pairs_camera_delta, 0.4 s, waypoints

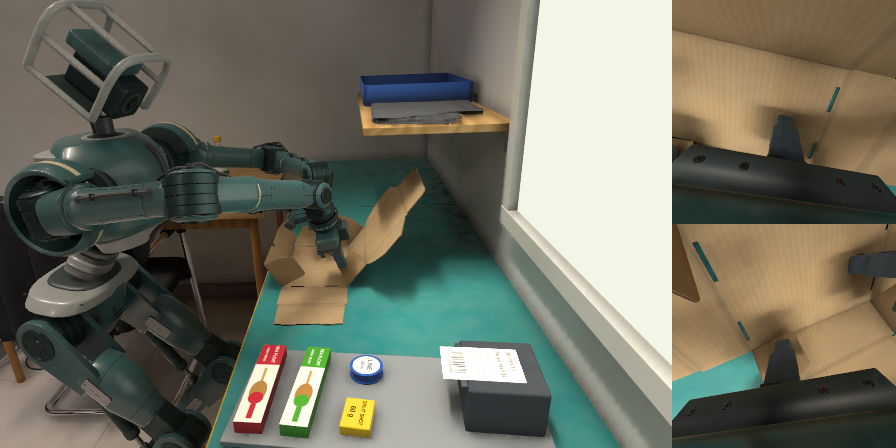R 13 91 1123, 29 74 60, 3 -64 77, 0. L -40 70 1268, 4 96 28, 7 -28 96, 0. Base. Camera 539, -4 -93 -36

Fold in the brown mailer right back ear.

R: position x=-51 y=+16 z=+17 rotation rx=-11.1 ry=-6.3 rz=+10.2 | L: position x=-18 y=-42 z=+47 rotation rx=-8.9 ry=-0.8 rz=-2.2 | base forward=+0 left=+0 turn_left=+0.0
